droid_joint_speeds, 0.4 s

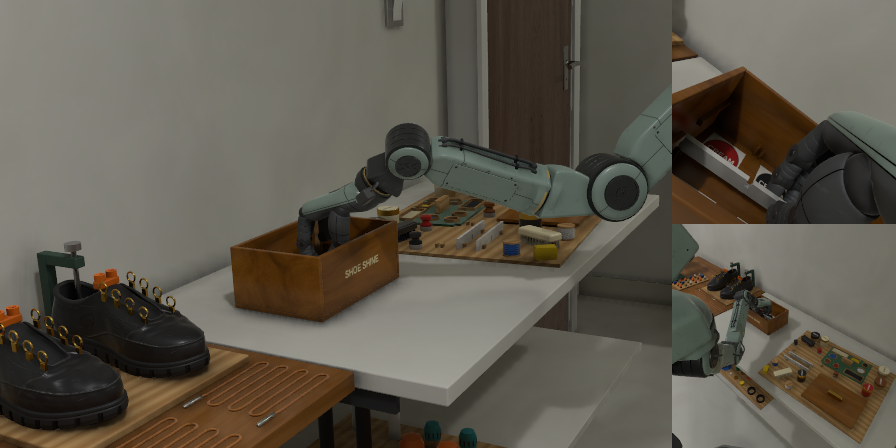R joints -33 40 71 -30 -73 39, 767 344 51, 19 -2 -98, 97 -11 19, 0, tips 20 48 148, 31 65 150, 9 66 149, -14 52 67. Torso joints 519. Base. Camera 85 1625 481, 44 -87 -24, -90 -44 -5

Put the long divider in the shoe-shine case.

[0.01, 0.04, -0.06, 0.04, -0.02, -0.02, 1.00, 0.000, 0.000, 0.000, 0.000, 0.000, 0.000, 0.000, 0.000, 0.000, 0.000, 0.000, 0.000, 0.000, 0.000, 0.000, 0.000]
